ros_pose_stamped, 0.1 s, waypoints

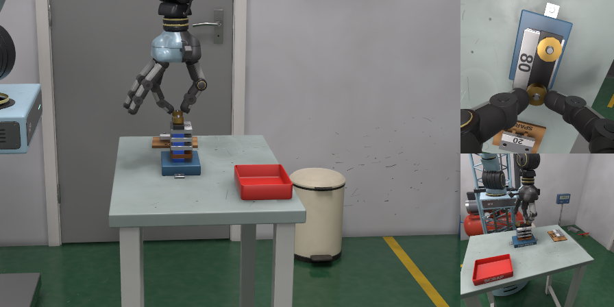R 496 126 149, 1 0 -100, -99 -16 -1, 15, tips 0 -21 175, 30 110 168, 0 18 177, -30 111 167. Camera 361 -1657 533, 14 95 -27, 99 -14 1
pose: {position: {x: 0.4964, y: 0.1265, z: 0.1491}, orientation: {x: -0.760, y: 0.649, z: -0.003, w: 0.003}}
gripper: {position: 0.0151}
thumb: {thumb_x: 0.0000, thumb_y: -0.0207, thumb_z: 0.1753}
index: {index_x: 0.0303, index_y: 0.1104, index_z: 0.1678}
middle: {middle_x: 0.0000, middle_y: 0.0177, middle_z: 0.1773}
ring: {ring_x: -0.0303, ring_y: 0.1108, ring_z: 0.1674}

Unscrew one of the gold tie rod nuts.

pose: {position: {x: 0.4965, y: 0.1255, z: 0.1449}, orientation: {x: -0.725, y: 0.689, z: 0.000, w: 0.000}}
gripper: {position: 0.0152}
thumb: {thumb_x: 0.0000, thumb_y: -0.0217, thumb_z: 0.1753}
index: {index_x: 0.0303, index_y: 0.1107, index_z: 0.1676}
middle: {middle_x: 0.0000, middle_y: 0.0187, middle_z: 0.1772}
ring: {ring_x: -0.0303, ring_y: 0.1103, ring_z: 0.1675}
